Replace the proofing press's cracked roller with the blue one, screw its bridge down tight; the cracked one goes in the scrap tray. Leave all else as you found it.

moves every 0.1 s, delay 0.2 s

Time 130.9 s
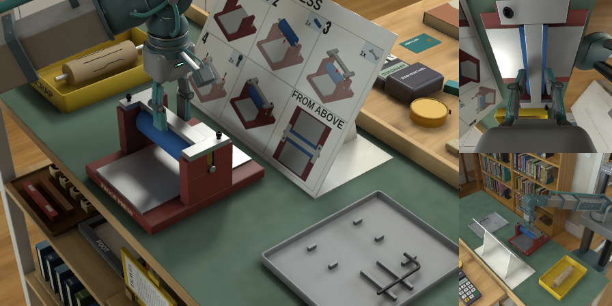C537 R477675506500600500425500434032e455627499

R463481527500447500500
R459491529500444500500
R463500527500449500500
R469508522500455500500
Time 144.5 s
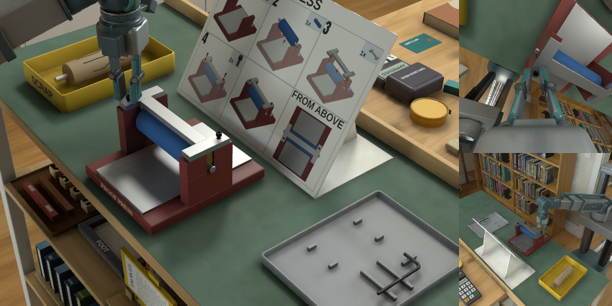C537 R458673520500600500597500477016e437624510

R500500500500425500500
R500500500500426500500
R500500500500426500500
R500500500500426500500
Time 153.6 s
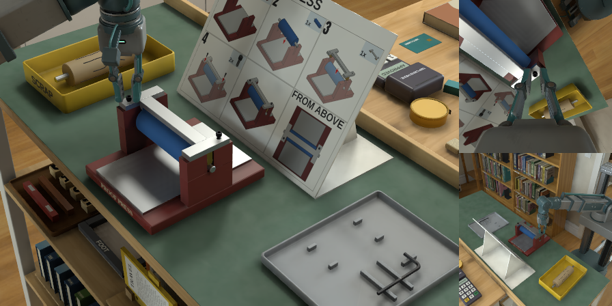C537 R458673520500600500400500492016e436624510

R500500500500426500500
R500500500500426500500
R500500500500426500500
R500500500500429500500
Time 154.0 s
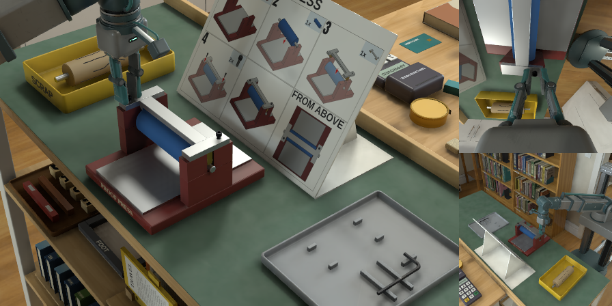C537 R458673520500600500439500421016e437624510

R500500500500448500500
hold
hold
R500500500500497500484
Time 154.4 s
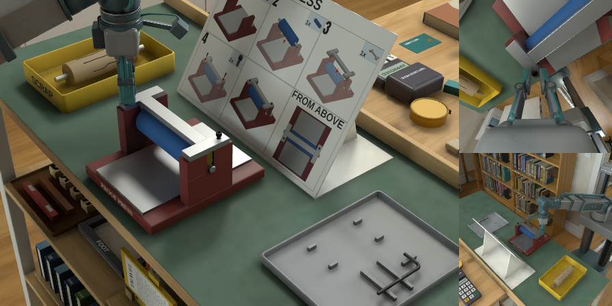C537 R458673520500600500512500401016e437624510

hold
hold
hold
hold
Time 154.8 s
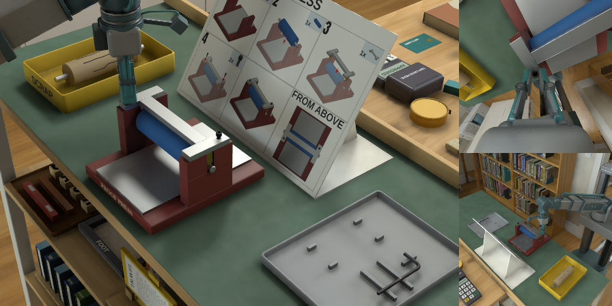C537 R458673520500600500522500402010e437624510

hold
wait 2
R500500500500523500500
R500500500500546500500
R500500499500565500500
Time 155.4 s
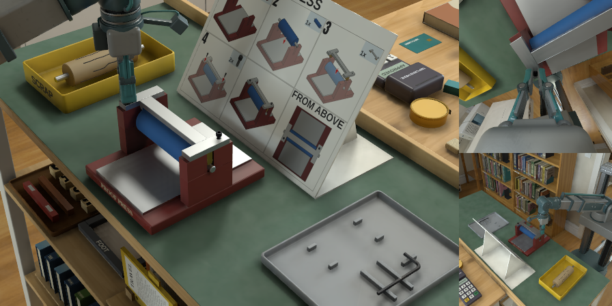C537 R458673520500600500522500402009e437624510

R500500499500572500500
R500500499500574500500
R500500499500575500500
R500500499500575500500
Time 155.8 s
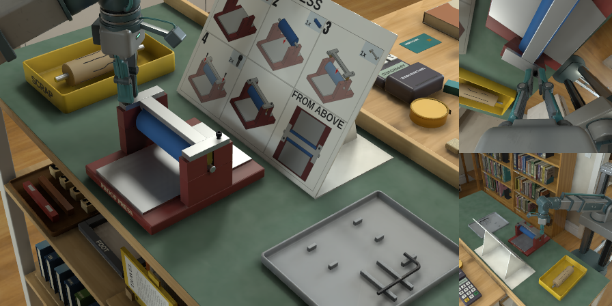C537 R458673520500600500464500407009e437624510

R500500499499575500500
R500500499499574500500
R500500499499574500500
R499500498500575500500
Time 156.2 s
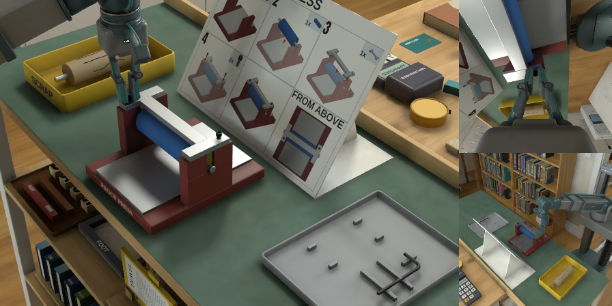C537 R458673520500600501406501465009e436624510

R499500498500575500500
R499500498500575500500
R499500498500575501500
R499500499500575501500
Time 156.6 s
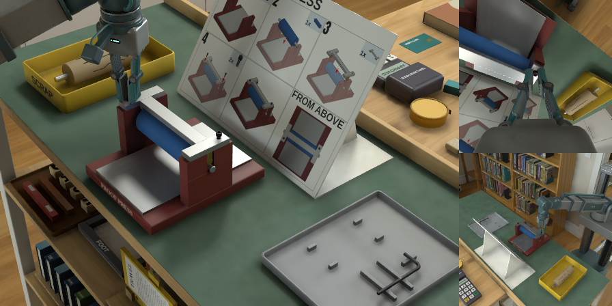C537 R458673520501600500411501546009e436624510

R499500499500575501500
R498500499500574501500
R498500499500574501500
R498500499500574501500
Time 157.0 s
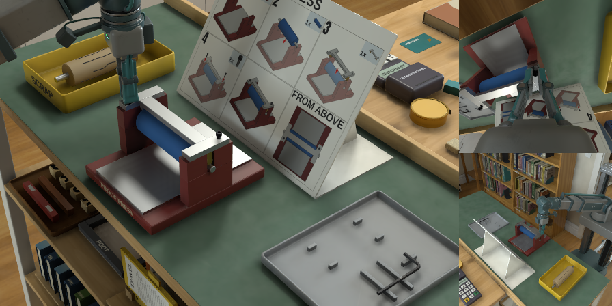C537 R458673520500600500475500597009e437624510

R498500499500575501500
R498500499500575500500
R498500500500575500500
R499500500500574500500
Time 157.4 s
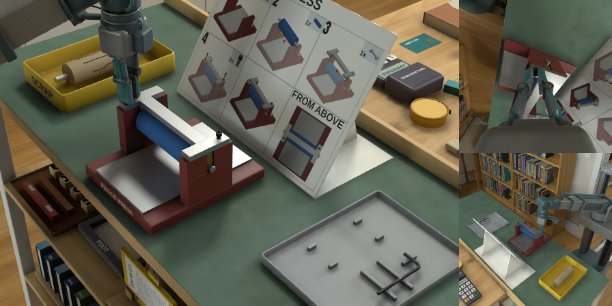C537 R458673520500600500555500584009e437624510

R499500500500574501500
R499500500500574501500
R499500500500575501500
R499500500500575500500
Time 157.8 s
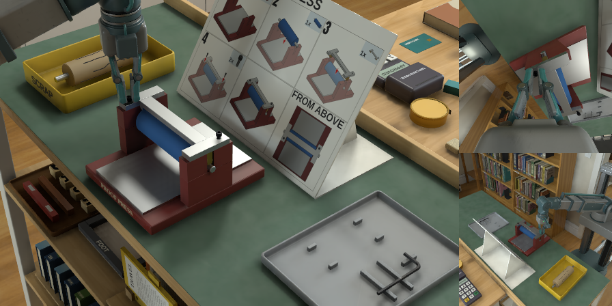C537 R458673520500600500599500516009e437625510

R499500500500571500500
R499500500500551500500
R500500500500529500510
R500500500500511500507
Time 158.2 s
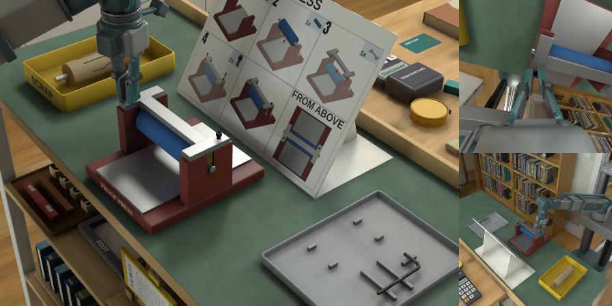C537 R458673520500600500578500438009e437625510

hold
R500500500
hold
R500500500500500500500
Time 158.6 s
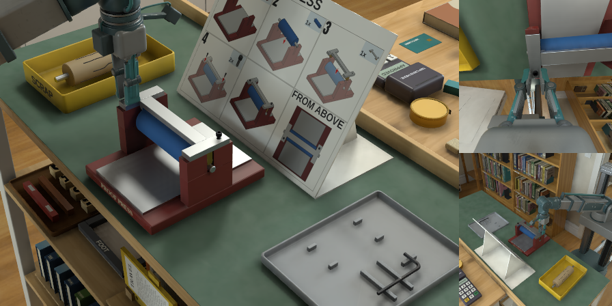C537 R458673520500600500560500420016e437625510

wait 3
R500500500500477500500
R500500500500454500500
R500500500500435500500
R500500500500428500500
R500500500500426500500
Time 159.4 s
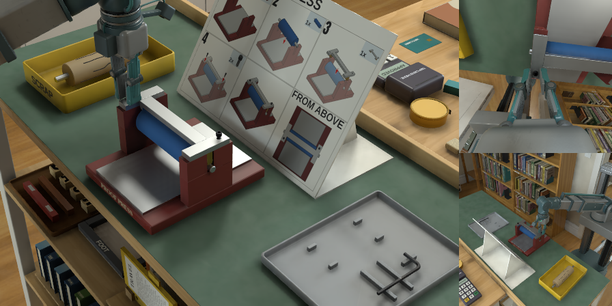C537 R458673520500600500580500440016e437625510

R500500500500425500500
R500500500500425500500
R500500500500425500500
R500500500500426500500
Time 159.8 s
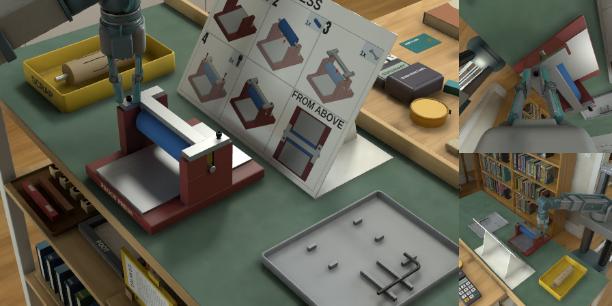C537 R458673520500600500598500519016e437625510

R500500500500426500500
R500500500500426500500
R500500500500425500500
R500500500500425500500
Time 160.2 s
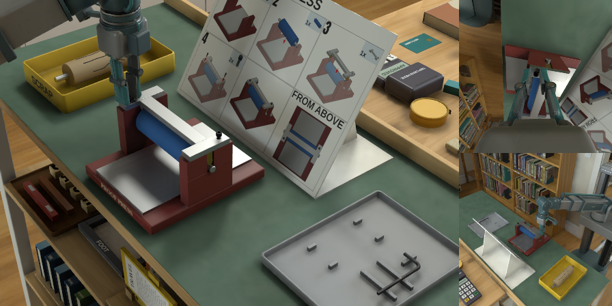C537 R458673520500600500552500585016e437625510

R500500500500425500500
R500500500500425500500
R500500500500425500500
R500500500500426500500
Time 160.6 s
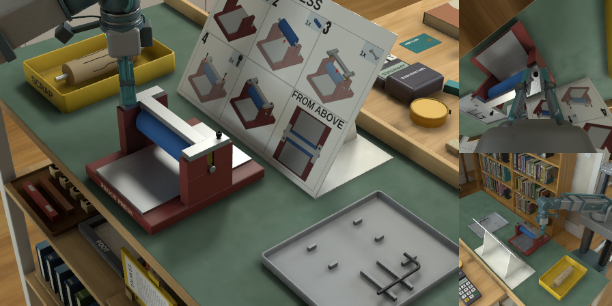C537 R458673520500600500471500596016e437625510

R500500500500426500500
R500500500500426500500
R500500500500425500500
R500500500500425500500
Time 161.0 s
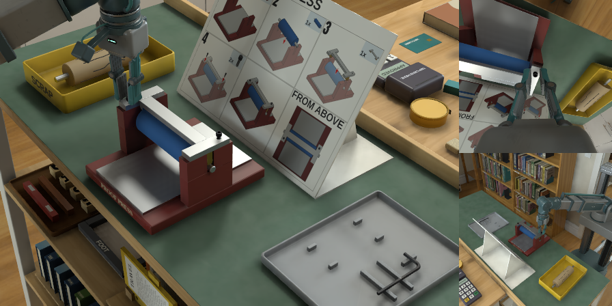C537 R458673520500600500410500543016e436625510

R500500500500425500500
R500500500500425500500
R500500500500425500500
R500500500500426500500
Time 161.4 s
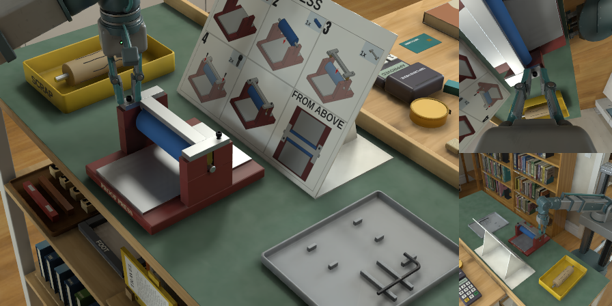C537 R458673520500600500408500462016e437625510

R500500500500426500500
R500500500500426500500
R500500500500429500500
R500500500500448500500
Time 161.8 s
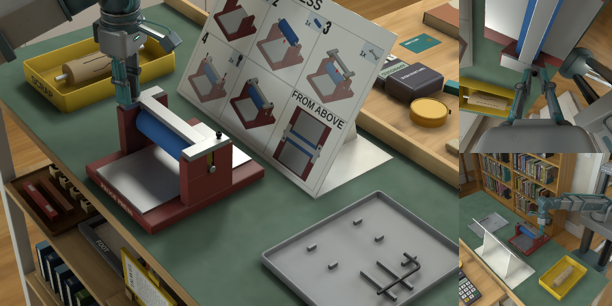C537 R458673520500600500466500406016e437625510

hold
hold
R500500500500497500484
hold
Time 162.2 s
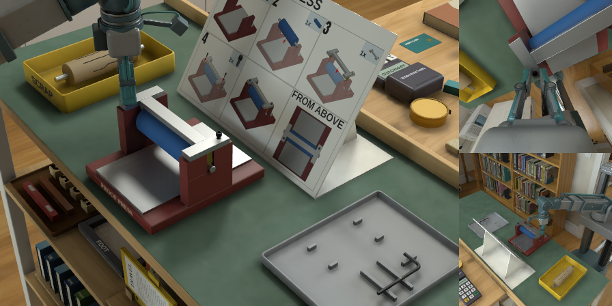C537 R458673520500600500520500402016e437625510

hold
hold
hold
hold
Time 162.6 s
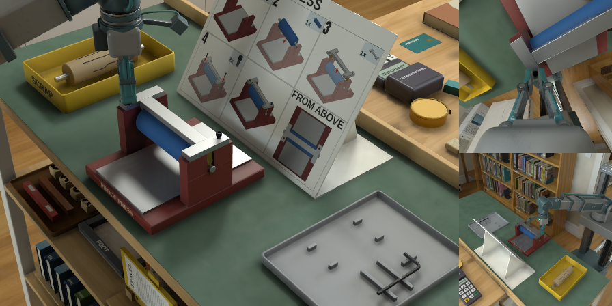C537 R458673520500600500522500402008e437625510

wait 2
R500500499500523500500
R500500499500546500500
R500500499500565500500
R500500499500572500500
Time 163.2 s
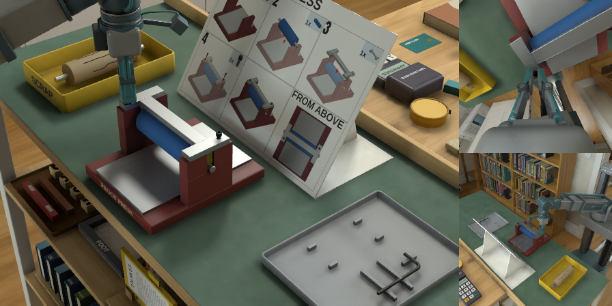C537 R458673520500600500517500402008e437625510

R500500499500575500500
R500500499500575500500
R500500499500575500500
R500500499500575500500
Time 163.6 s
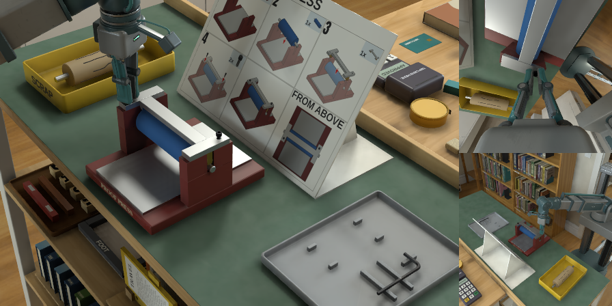C537 R458673520500600501446501416008e437625510

R500500499499575500500
R500500498499575500500
R499500498499575500500
R499500498500575500500
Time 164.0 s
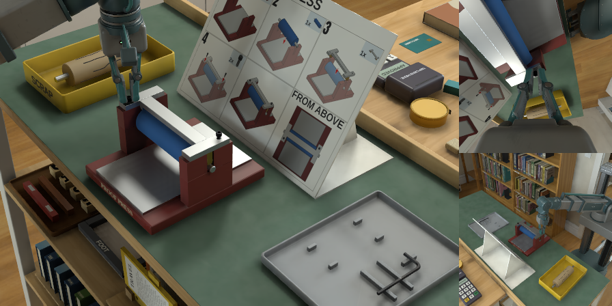C537 R458673520501600501401501484008e436625510

R499500498500575500500
R499500498500575501500
R499500498500575501500
R499500499500576501500
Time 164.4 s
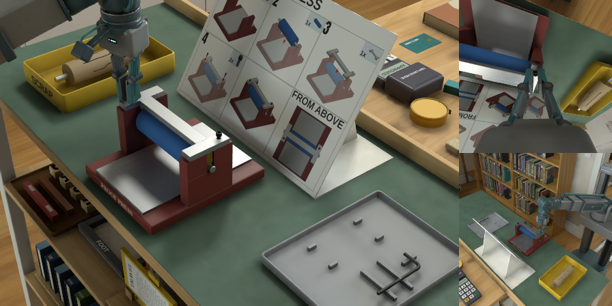C537 R458674520501600500422501563008e436625510

R498500499500576501500
R498500499500575501500
R498500499500575501500
R498500499500575501500
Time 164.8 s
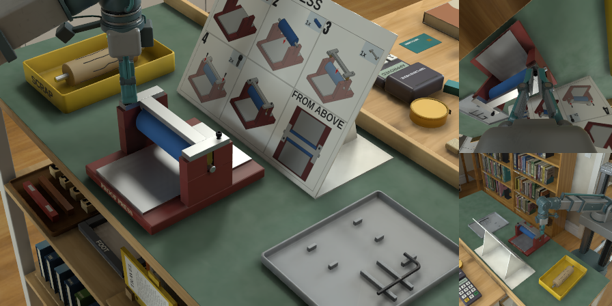C537 R458674520500600500495500600008e437625510

R498500499500575501500
R498500500500575500500
R498500500500575500500
R499500500500575500500
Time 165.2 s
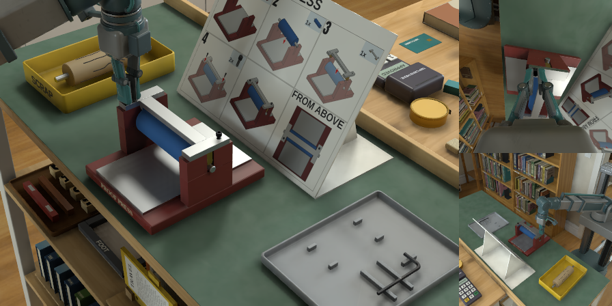C537 R458674520500600500571500571008e437625510

R499500500500575501500
R499500500500575501500
R499500500500575501500
R499500500500571500500
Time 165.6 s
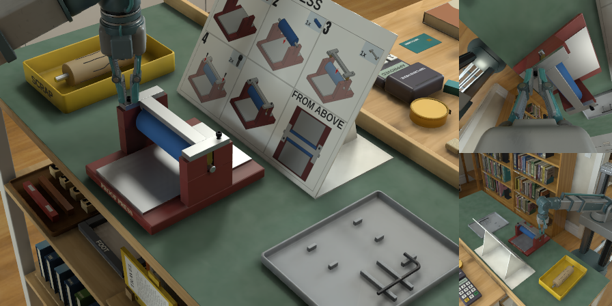C537 R458674520500600500600500495008e437625510

R499500500500551500500
R500500500500529500510
R500500500500511500508
hold
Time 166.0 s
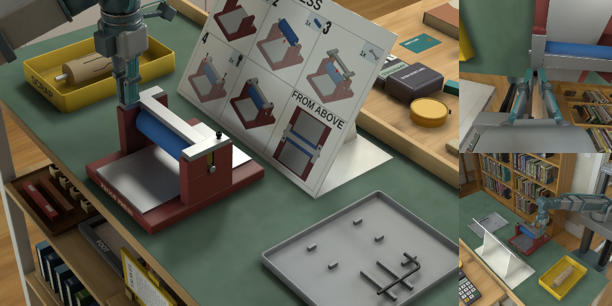C537 R458674520500600501567500426008e437625510

hold
hold
hold
hold
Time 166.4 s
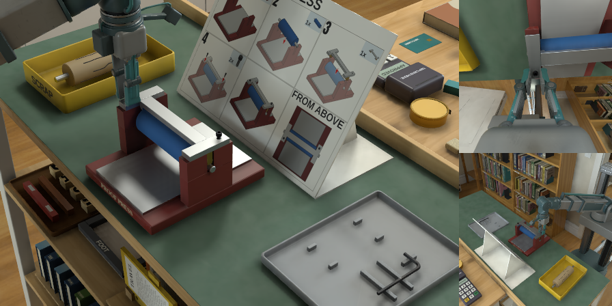C537 R458674520500600501560501420016e437625510

hold
R500500500500477500500
R500500500500454500500
R500500500500435500500
R500500500500428500500
R500500500500426500500
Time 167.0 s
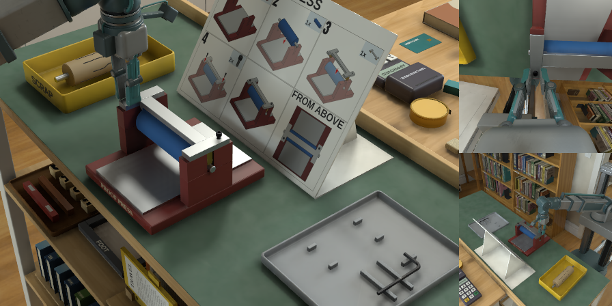C537 R458674520500600500574500433016e437625510

R500500500500425500500
R500500500500425500500
R500500500500425500500
R500500500500426500500
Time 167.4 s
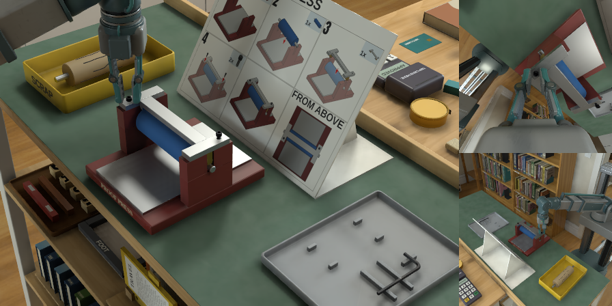C537 R458674520500600500600500508016e437625510

R500500500500426500500
R500500500500426500500
R500500500500425500500
R500500500500425500500
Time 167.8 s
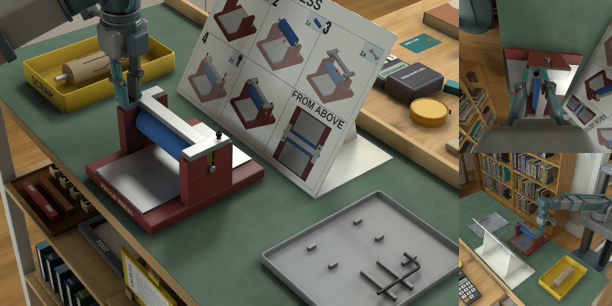C537 R458674520500600500561500579016e437625510

R500500500500425500500
R500500500500425500500
R500500500500425500500
R500500500500426500500
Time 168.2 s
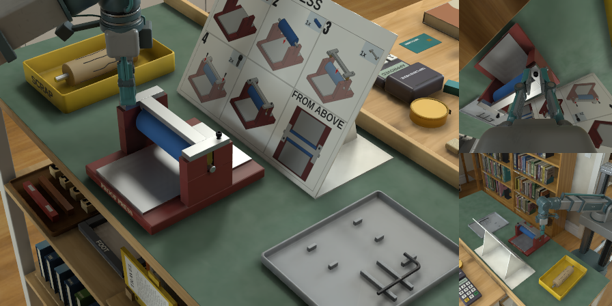C537 R458674520500600500482500598016e437625510

R500500500500426500500
R500500500500426500500
R500500500500425500500
R500500500500425500500
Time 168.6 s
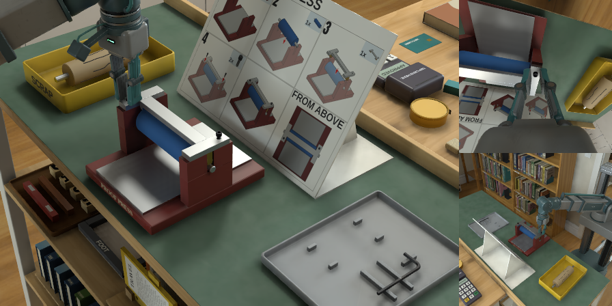C537 R458674520500600500415500552016e437625510

R500500500500425500500
R500500500500425500500
R500500500500425500500
R500500500500426500500
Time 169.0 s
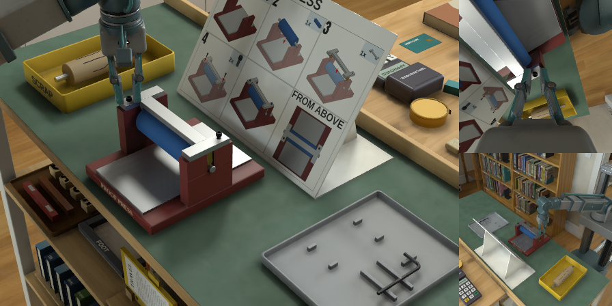C537 R458674520500600500404500472016e437625510

R500500500500426500500
R500500500500426500500
R500500500500429500500
R500500500500448500500
